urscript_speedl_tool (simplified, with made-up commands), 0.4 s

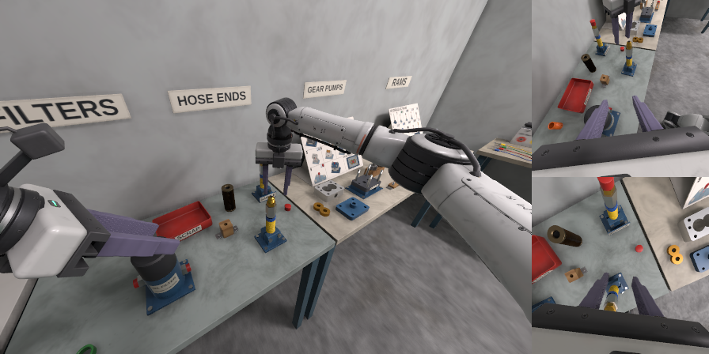R 33 358 479, -2 99 11, 100 3 -4, 54. L -192 264 210, 33 79 51, 84 0 -55, 56. Base. Camera 1328, 0 54 84, 100 0 0

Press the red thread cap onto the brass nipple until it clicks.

right: speedl(in_tool([0.106, 0.070, 0.097, 0.16, 0.55, -0.47]), a=5)
right: rq_move(147)
left: speedl(in_tool([0.000, 0.000, 0.000, 0.00, 0.00, 0.00]), a=5)
left: rq_move(143)
set_base([0.000, 0.000, 0.000])
